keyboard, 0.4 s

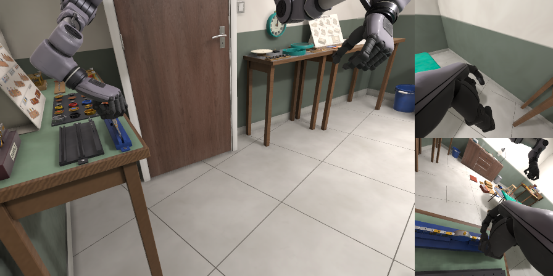R -297 279 681, 5 100 2, 99 -5 13, 0, tips 15 39 108, 21 51 110, 5 43 72, -11 40 64, -27 38 57. L 303 140 585, -63 77 8, 3 -7 100, 32, tips 15 -14 109, 24 -79 111, 5 -43 74, -11 -40 66, -27 -38 59. Base. Camera 1197, -3 47 88, 100 6 0

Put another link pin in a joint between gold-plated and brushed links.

R> f6
